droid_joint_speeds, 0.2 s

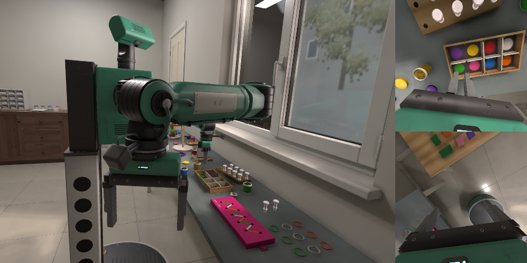R joints 93 34 87 118 88 90 136, 79 -682 263, 1 -1 -100, -95 32 -1, 110. L joints 69 30 -89 112 70 -87 63, 478 67 100, 1 -1 -100, -33 -95 1, 14. Torso joints 655. Base. Camera 42 -1041 494, 32 93 -19, 95 -31 6

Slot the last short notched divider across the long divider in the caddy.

[0.00, 0.01, 0.00, -0.01, 0.00, 0.00, 0.01, 0.00, 0.15, 0.63, -0.14, 0.20, 0.11, 0.23, -1.26, 0.87, -0.004, 0.000, 0.000, 0.00]
